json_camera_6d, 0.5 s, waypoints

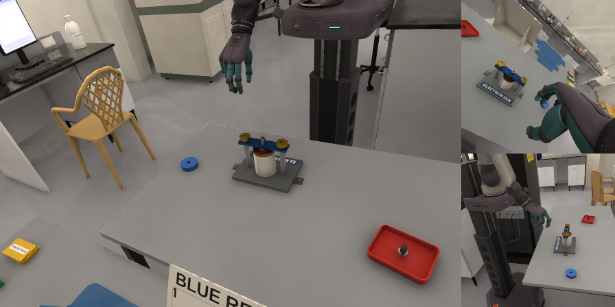R 37 -204 874, 15 79 59, -48 59 -65, 56, tips 14 11 124, 24 82 125, 6 83 125, -10 40 66, -21 39 59. Base. Camera 578, -15 -79 -60
{"arm": {"position": [0.037, -0.204, 0.874], "rotation": [0.865, 0.182, -0.467, -0.477, 0.586, -0.655], "gripper": 0.056, "thumb": [0.014, 0.011, 0.124], "index": [0.024, 0.082, 0.125], "middle": [0.006, 0.083, 0.125], "ring": [-0.010, 0.040, 0.066], "little": [-0.021, 0.039, 0.059]}, "base": [0.000, 0.000, 0.000]}

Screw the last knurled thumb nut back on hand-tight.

{"done": true}
